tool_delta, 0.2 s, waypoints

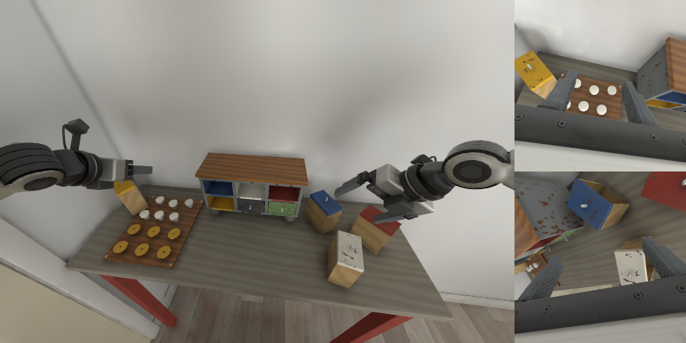R 253 334 290, -36 86 36, 82 47 -32, 110. L -334 291 382, 9 61 78, 99 0 -12, 62. Base. Camera 531, 0 62 79, 100 0 0

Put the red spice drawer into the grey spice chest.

R525535498481487526494 L499500500500500500500 B500500500
